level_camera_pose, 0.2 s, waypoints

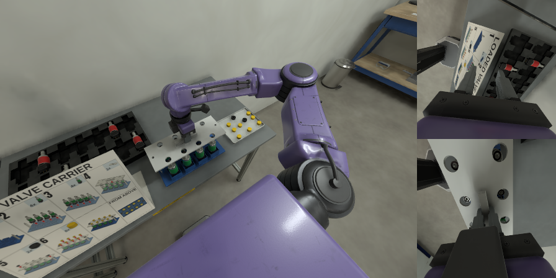R -91 494 338, 0 100 0, -55 0 83, 13. L -575 335 45, 0 100 0, -70 0 72, 45. Base. Head -33 56. Camera 665, 0 83 56, 100 0 0
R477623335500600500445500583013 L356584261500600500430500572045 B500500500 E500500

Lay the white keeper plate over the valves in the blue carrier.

R477624334500600500445500583000
